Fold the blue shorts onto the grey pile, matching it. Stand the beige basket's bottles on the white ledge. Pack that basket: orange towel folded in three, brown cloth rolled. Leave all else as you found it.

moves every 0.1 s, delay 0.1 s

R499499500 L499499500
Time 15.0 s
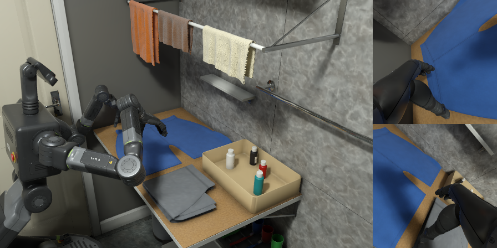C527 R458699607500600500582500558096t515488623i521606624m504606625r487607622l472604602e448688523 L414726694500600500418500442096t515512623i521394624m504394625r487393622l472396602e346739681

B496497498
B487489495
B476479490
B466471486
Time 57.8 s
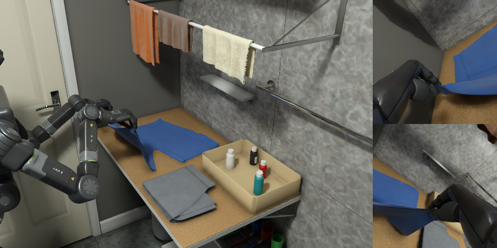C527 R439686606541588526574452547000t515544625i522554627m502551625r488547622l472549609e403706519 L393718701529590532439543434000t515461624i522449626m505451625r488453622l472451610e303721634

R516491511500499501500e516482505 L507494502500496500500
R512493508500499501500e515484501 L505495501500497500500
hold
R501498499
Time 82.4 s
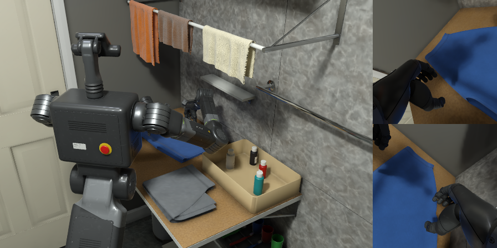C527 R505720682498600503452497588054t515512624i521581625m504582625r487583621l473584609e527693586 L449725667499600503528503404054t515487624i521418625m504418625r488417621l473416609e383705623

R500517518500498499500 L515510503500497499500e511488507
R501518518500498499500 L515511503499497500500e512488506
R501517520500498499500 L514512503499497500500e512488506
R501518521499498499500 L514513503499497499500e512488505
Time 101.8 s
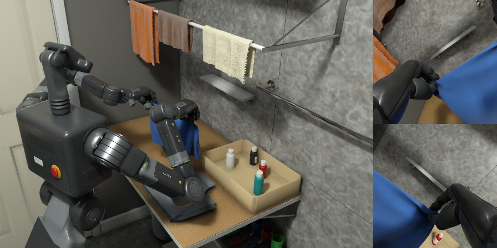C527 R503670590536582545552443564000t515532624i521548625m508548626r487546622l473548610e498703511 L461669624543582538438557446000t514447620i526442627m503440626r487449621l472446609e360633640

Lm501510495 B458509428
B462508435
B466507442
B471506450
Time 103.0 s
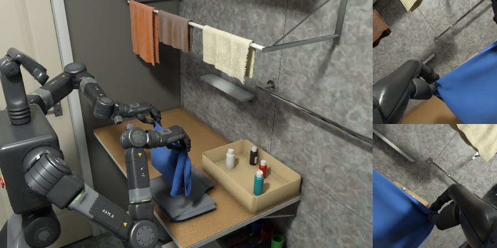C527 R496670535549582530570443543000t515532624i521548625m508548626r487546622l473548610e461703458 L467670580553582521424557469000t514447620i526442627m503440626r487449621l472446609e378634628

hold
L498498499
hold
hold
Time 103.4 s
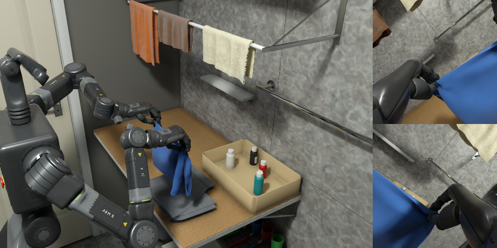C527 R495670535549582530570443543000t515532624i521548625m508548626r487546622l473548610e461703458 L467670580553582521424557469000t514447620i526442627m503440626r487449621l472446609e378634628

hold
hold
hold
hold
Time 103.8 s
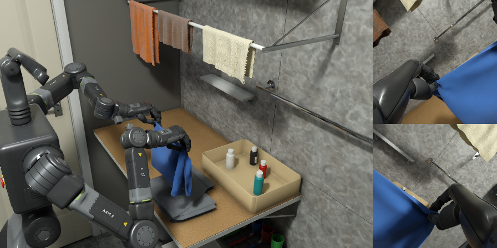C527 R496670535549582530570443543000t515532624i521548625m508548626r487546622l473548610e461703458 L467670580553582521424557469000t514447620i526442627m503440626r487449621l472446609e378634628

hold
hold
hold
hold
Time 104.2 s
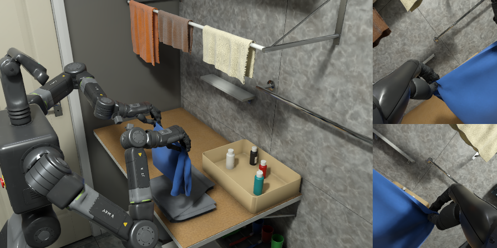C527 R496670535549582530570443543000t515532624i521548625m508548626r487546622l473548610e462703458 L467670580553582521424557469000t514447620i526442627m503440626r487449621l472446609e378634628

hold
hold
hold
hold
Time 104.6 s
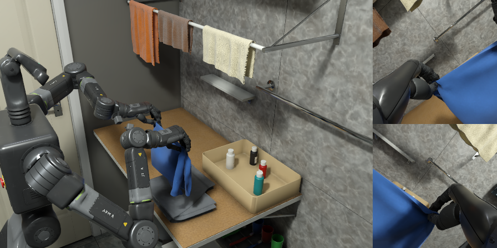C527 R496670535549582530570443543000t515532624i521548625m508548626r487546622l473548610e461703458 L467670580553582521424557469000t514447620i526442627m503440626r487449621l472446609e378634628

hold
hold
hold
hold
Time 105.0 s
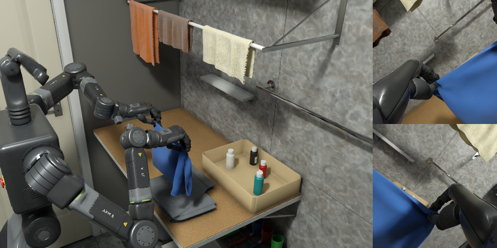C527 R496670535549582530570443543000t515532624i521548625m508548626r487546622l473548610e461703458 L467670580553582521424557469000t514447620i526442627m503440626r487449621l472446609e378634628

R504498503 L504498503
R510498506 L510498506
R513498508 L513498508
R514498508 L513498509
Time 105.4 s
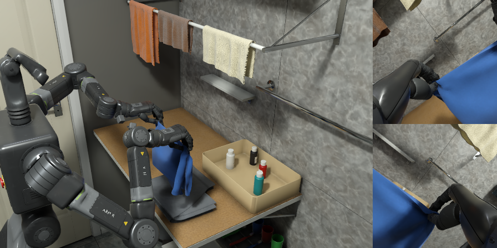C527 R498670537548582530570443543000t515532624i521548625m508548626r487546622l473548610e462703459 L470670582553582521424557469000t514447620i526442627m503440626r487449621l472446609e378634628

R513497508 L513497509
R513497507 L513497508
R513498507 L513497508e503499498
R514498508 L514498509e503498498
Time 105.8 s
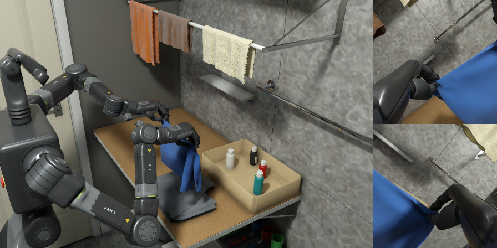C527 R504669541548582530570443543000t515532624i521548625m508548626r487546622l473548610e463701461 L476669586553582521424557469000t514447620i526442627m503440626r487449621l472446609e379635628

R514498508 L515498509e503497498
R515498508 L515498509e504501498
R515499509 L515498509e504501498
R515498509 L515498510
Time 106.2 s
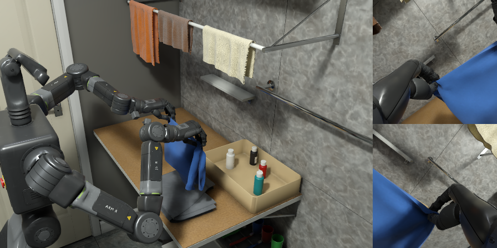C527 R511669544548582530570443543000t515532624i521548625m508548626r487546622l473548610e465700464 L483669590553582521424557469000t514447620i526442627m503440626r487449621l472446609e381634627

R515501509 L515501510501500499500l500501500
R516504508501500499500 L515505509
R516508508501500498500 L515509509
R515512508 L515512509500500499500
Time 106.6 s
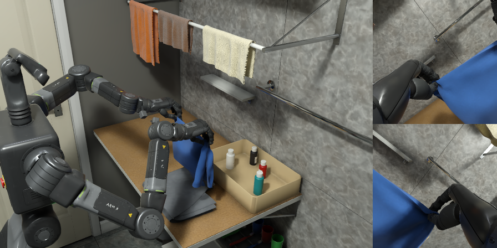C527 R518671549549582531570442543000t515532624i521548625m508548626r487546622l473548610e465699466 L489671594553582522424558470000t514447620i526442627m503440626r487449621l472447609e383636626

R512514507 L513514508500500498500
R510514506501500498500 L510514507e505509498
R508515504 L508515505501500498500e506509497
R506517503501500498500 L506516504501500498500
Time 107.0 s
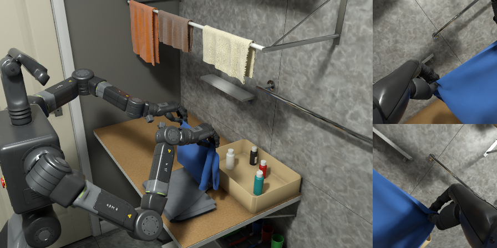C527 R523677552550581531568441543000t515532624i521548625m508548626r487546622l473548610e464700466 L495677597555581522425559470000t514447620i526442627m503440626r487449621l472447609e385640625

R505517502 L505517503501500498500
R504518503501500499500 L504518503
R504516502501500498500 L503517503501500498500
R503516501501500498500 L502516502
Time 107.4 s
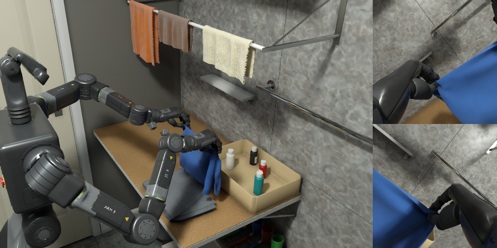C527 R526684553552579532567439542000t515532624i521548625m508548626r487546622l473548610e461703465 L497684599556579523426561470000t514447620i526442627m503440626r487449621l472447609e387645624

R502514500501500498500 L502515501500500498500
R501514500501500498500 L501514501500500498500e503510498
R501514500501500498500 L500514501501500498500e503508498
R500513500501500498500 L500512500501500498500
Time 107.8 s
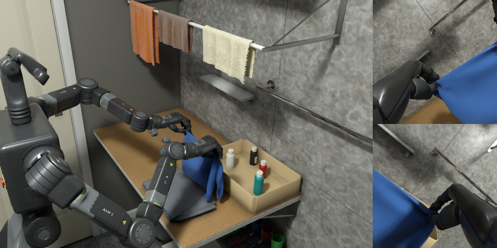C527 R527691554553578533566437541000t515532624i521548625m508548626r487546622l473548610e458706464 L499691599558578523428563471000t514447620i526442627m503440626r487449621l472447609e388650623

R499507499 L499507500501500498500
hold
hold
L499499500
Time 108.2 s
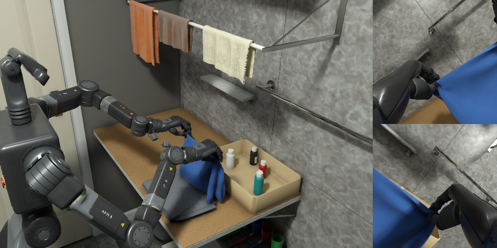C527 R527694554555577534565436541000t515532624i521548625m508548626r487546622l473548610e456708463 L499694599560576524429565472000t514447620i526442627m503440626r487449621l472447609e388653623

hold
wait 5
R500498498 L499498499
R503497493 L503497494
R507496487e505495488 L506496488
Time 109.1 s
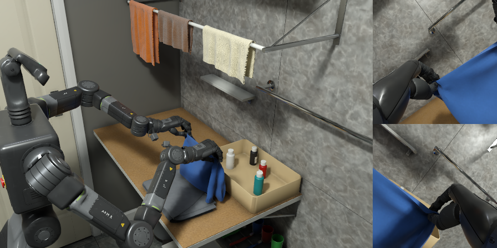C527 R527694554554577534565436541000t515532624i521548625m508548626r487546622l473548610e456708463 L499694599560576524429564472000t514447620i526442627m503440626r487449621l472447609e388653623

R508497485e505495486 L507496485
R507496486 L507497486
R505497488 L505497489
R504498491 L503498492
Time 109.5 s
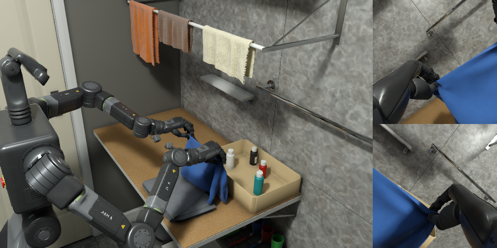C527 R530693549554577534565436541000t515532624i521548625m508548626r487546622l473548610e458707458 L502693594560576524429564472000t514447620i526442627m503440626r487449621l472447609e392653620

R501500495 L500500495
R498501497501500499500 L497502498
R494505498 L494506499500500499500
R491510499 L491511500
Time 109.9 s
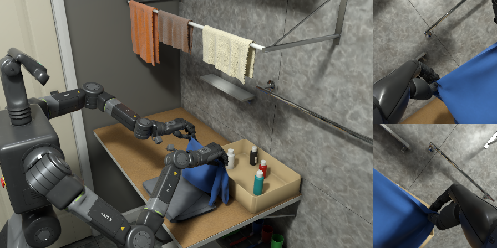C527 R531694546555576535565435540000t515532624i521548625m508548626r487546622l473548610e457707455 L503694592560576524429565472000t514447620i526442627m503440626r487449621l472447609e394655619

R489513499500500499500 L488513499500500499500
R488512498 L487512499500500499500e495506503
R487510498501500499500 L486511498501500499500
R486509498 L486508498501500498500
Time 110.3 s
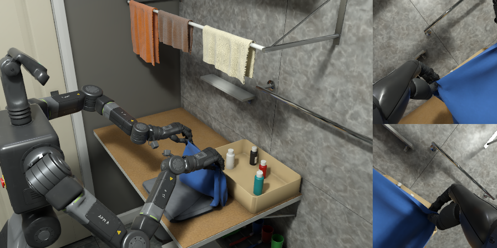C527 R528699546555576535564435540000t515533624i521548625m508548626r487546622l473548610e454710454 L499699591561576524430565471000t514447620i526442627m503440626r487449621l472447609e392657620

R486508498501500499500 L486508499
R485508497 L485508498500500499500
R485507497500500499500 L484507498
R484507497500500498500 L484507497500500499500
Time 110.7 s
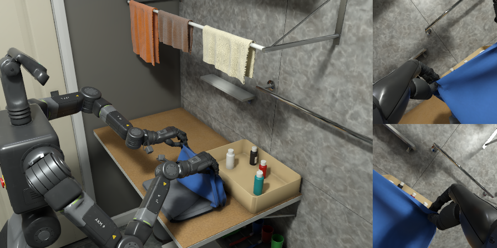C527 R522703545556574536563433539000t515533624i521548625m508548626r487546622l473548610e449714452 L494703590562574525431567472000t514447620i526442627m503440626r487449621l472447609e389660621

R484507496 L485507497e494504503
R485508496501500499500 L485507497501500498500e494505503
R486507496 L485506497e494505503
R486508496501500499500 L486508497e494507502
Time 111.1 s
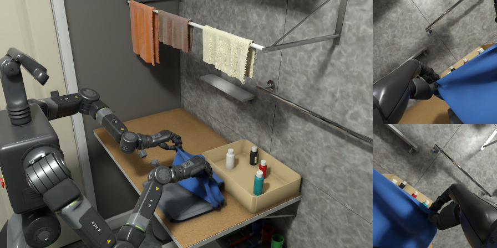C527 R516706544558573536562432539000t515533624i521548625m508548626r487546622l473548610e443717450 L488706589563573525432568472000t514447620i526442627m503440626r487449621l472447609e387663623

R487507496 L487507496500500499500e496505501
R488507496501500499500 L487507496501500498500e496506501
R488507496501500498500 L487507496
R488507496e488505494 L488507496
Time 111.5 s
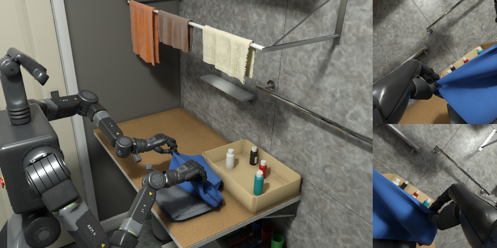C527 R511710542559572537561430538000t515533624i521548625m508548626r487546622l473548610e436721447 L482710587565571526434570473000t514447620i526442627m503440626r487449621l472447609e384666623

R488506496e489503494 L488506496500500499500
R489506495500500499500e489503494 L488506496
R489506495e487504495 L489506496501500499500
R490506496501500499500e488504495 L489506496501500499500
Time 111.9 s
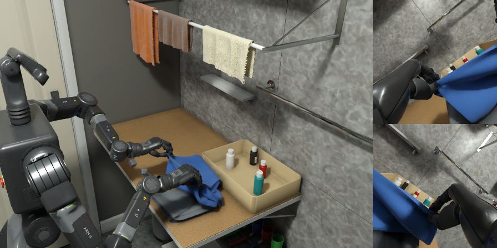C527 R507713541560571537560429538000t515533624i521548625m508548626r487546622l473548610e432722445 L478713586565571526434571473000t514447620i526442627m503440626r487449621l472447609e383668624

R490506496e488504495 L490505496
R491506496501500499500e488503496 L490505496500500499500
R494503497e492502497
Re497501499 L497500499
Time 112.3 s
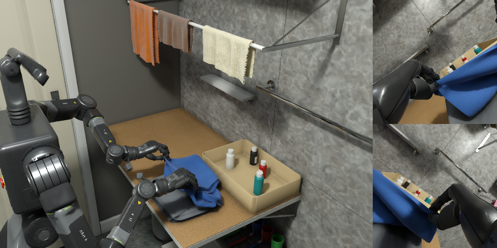C527 R502716539561570538559428537000t515533624i521548625m508548626r487546622l473548610e427723443 L474716584566570527435572474000t514447620i526442627m503440626r487449621l472447609e381671623

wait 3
L499499500
hold
hold
R496500498 L496500499500500499500
R493501497500501499500 L492500497
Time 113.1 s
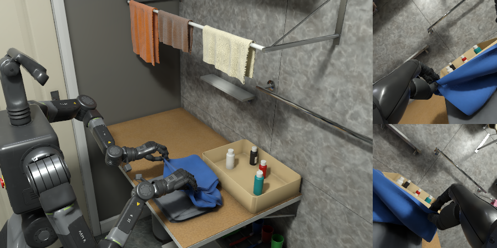C527 R502716539561569539559428537000t515533624i521548625m508548626r487546622l473548610e426724443 L474716584566570527436572474000t514447620i526442627m503440626r487449621l472447609e381671623

R491501495 L490501496
R489501495501500499500 L489502495501500499500
R488502494 L488503495
R488503493501500499500 L487503494500500499500
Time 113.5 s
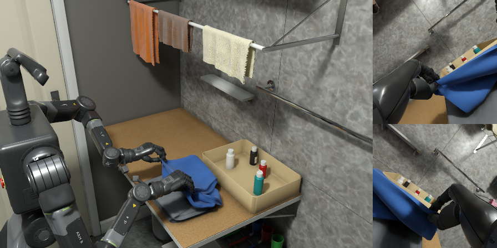C527 R499716537562569539558427536000t515533624i521548625m508548626r487546622l473548610e423724441 L471717583567569527436573474000t514447620i526442627m503440626r487449621l472447609e380673623

R487504493501500498500e485501491 L486503493500500499500
R486505493 L485505493501500498500
R485505492500500499500 L485505493e498506499
R486505492501500498500 L486505492e498505499
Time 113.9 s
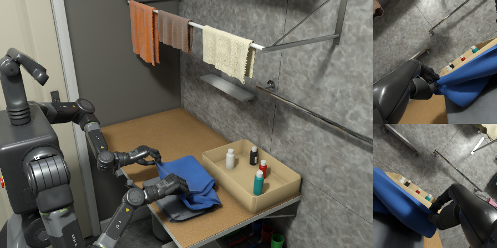C527 R493719534563567539557426535000t515533624i521548625m508548626r487546622l473548610e415725437 L465719579569567528438574475000t514447620i526442627m503440626r487449621l472447609e378677623

R487506492 L487505492500500499500e498506498
R488506493 L487505493500500498500e497507498
R490505494501500499500 L489505494
R491505495 L490505495501500499500
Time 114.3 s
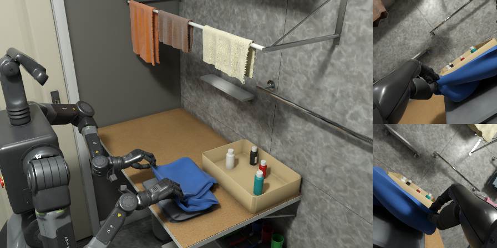C527 R488721531564566540556425535000t515533624i521548625m508548626r487546622l473548610e407725434 L459721576570565528440576475000t514447620i526442627m503440626r487449621l472447609e378679622

R492505495501500499500 L492505496501500499500
R493503496 L493504497
R496502498500500499500 L496502498
R499500499 L498500499
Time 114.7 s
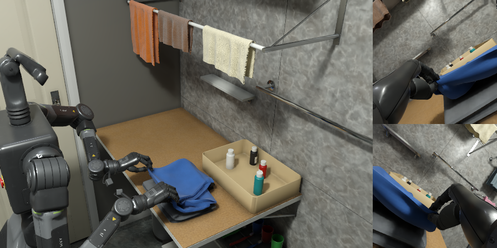C527 R485723529565565541555424534000t515533624i521548625m508548626r487546622l473548610e402725434 L457723575571564529440576476000t514447620i526442627m503440626r487449621l472447609e377681621

hold
hold
R503491502500500501500 L503491502
R507483503499500502500 L506483504499500501500
